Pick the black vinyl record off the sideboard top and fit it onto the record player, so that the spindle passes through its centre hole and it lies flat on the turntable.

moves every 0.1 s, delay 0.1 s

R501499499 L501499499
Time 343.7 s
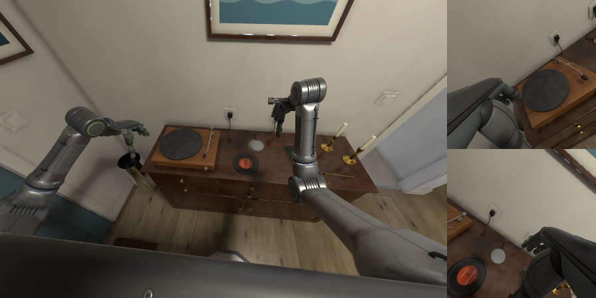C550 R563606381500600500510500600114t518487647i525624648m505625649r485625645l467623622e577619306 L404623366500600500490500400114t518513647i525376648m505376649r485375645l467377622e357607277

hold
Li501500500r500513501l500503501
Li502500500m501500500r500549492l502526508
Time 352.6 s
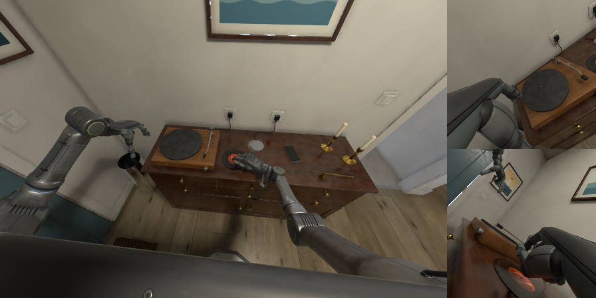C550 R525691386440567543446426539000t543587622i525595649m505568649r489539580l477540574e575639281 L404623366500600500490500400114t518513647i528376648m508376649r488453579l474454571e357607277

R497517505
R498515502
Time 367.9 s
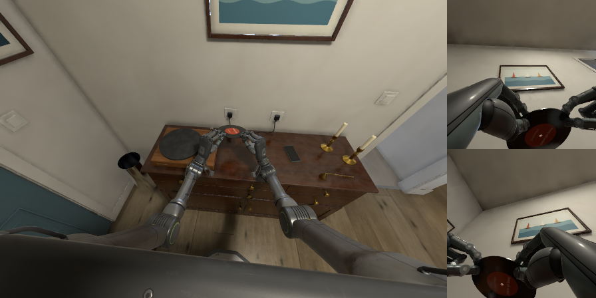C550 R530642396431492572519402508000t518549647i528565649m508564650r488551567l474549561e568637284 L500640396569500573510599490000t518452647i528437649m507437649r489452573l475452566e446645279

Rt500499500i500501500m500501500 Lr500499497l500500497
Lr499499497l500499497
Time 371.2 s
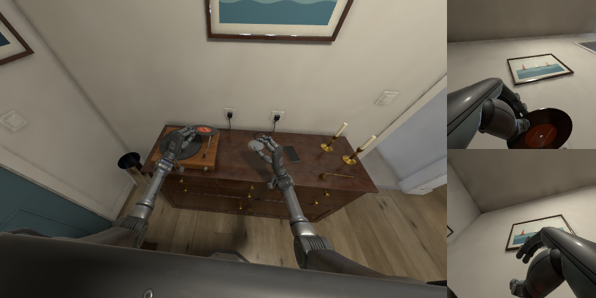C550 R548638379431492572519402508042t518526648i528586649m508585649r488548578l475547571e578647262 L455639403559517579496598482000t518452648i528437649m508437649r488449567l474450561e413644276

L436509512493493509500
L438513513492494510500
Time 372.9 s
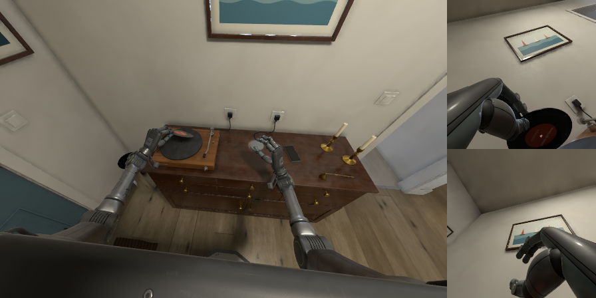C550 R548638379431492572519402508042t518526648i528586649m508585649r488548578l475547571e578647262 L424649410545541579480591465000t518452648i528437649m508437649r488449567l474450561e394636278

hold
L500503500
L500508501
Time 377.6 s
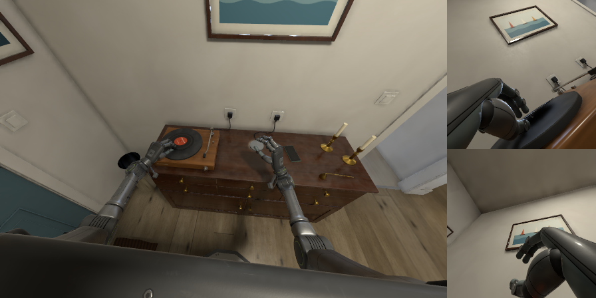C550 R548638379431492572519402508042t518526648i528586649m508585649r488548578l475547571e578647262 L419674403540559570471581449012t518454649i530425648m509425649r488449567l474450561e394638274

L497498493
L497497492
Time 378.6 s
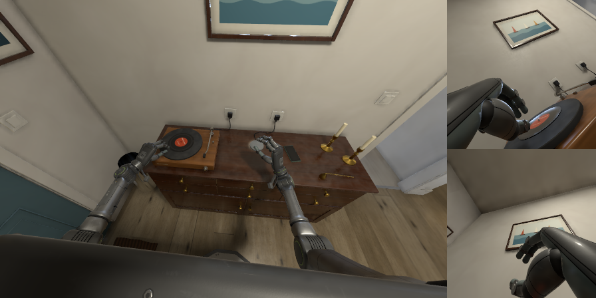C550 R548638379431492572519402507042t518526648i528586649m508585649r488548578l475547571e578647262 L412663392540559570471580448014t518455649i527424649m506424649r488449567l474450561e382636259

L491458480m499500500
L494468486
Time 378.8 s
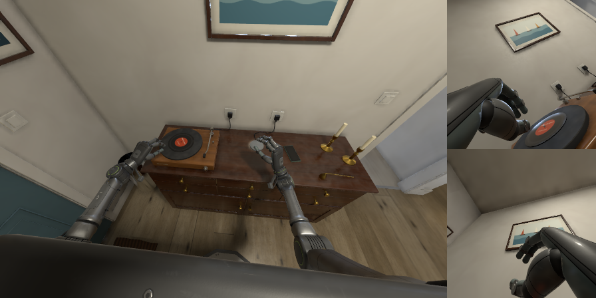C550 R548638379431492572519402507042t518526648i528586649m508585649r488548578l475547571e579647262 L410655388540559570471580448014t518455649i526424649m505423649r488449567l474450561e376633254

L498481492
hold
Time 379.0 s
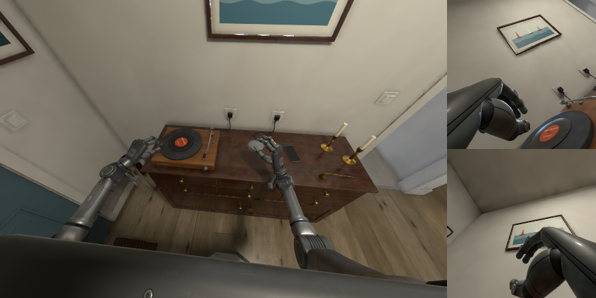C550 R548638379431492572519402507042t518526648i528586649m508585649r488548578l475547571e579647262 L409650386540559570471580448014t518455649i525424649m505423649r488449567l474450561e374632253

hold
hold
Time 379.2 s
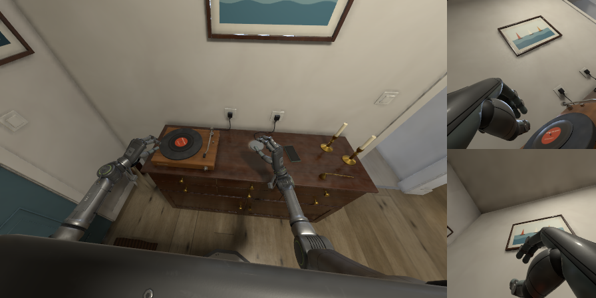C550 R548638379431492572519402508042t518526648i528586649m508585649r488548578l475547571e579647262 L409650385540559570471581448014t518455649i525424649m505423649r488449567l474450561e373632252

hold
hold
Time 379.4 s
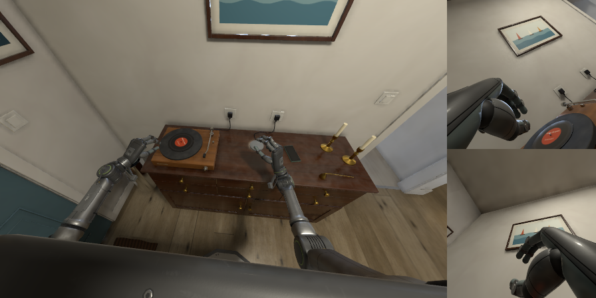C550 R548638379431492572519402508042t518526648i528586649m508585649r488548578l475547571e579647262 L409649385540559570471581449014t518455649i525424649m505423649r488449567l474450561e373632252

hold
L500499499
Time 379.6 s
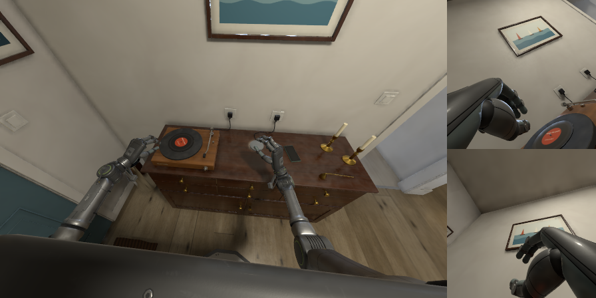C550 R548638379431492572519402508042t518526648i528586649m508585649r488548578l475547571e579647262 L409649385540559570471581449014t518455649i525424649m505423649r488449567l474450561e373632252

hold
L500498499
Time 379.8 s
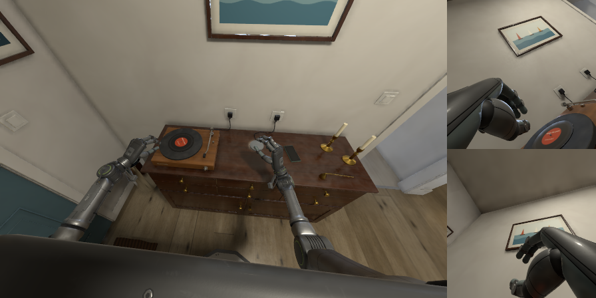C550 R548638379431492572519402508042t518526648i528586649m508585649r488548578l475547571e579647262 L409650385540559570471581449014t518455649i525424649m505423649r488449567l474450561e373632252

L500498499
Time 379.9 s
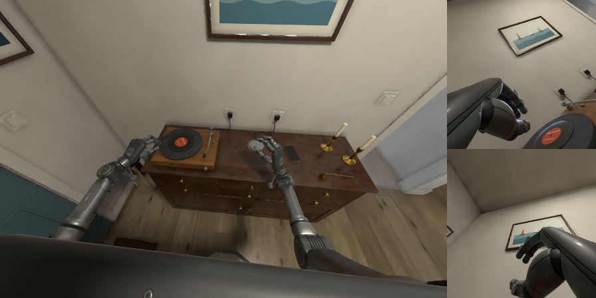C550 R548638379431492572519402508042t518526648i528586649m508585649r488548578l475547571e579647262 L409650385540559570471581449014t518455649i525424649m505423649r488449567l474450561e373632252

hold
hold
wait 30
done
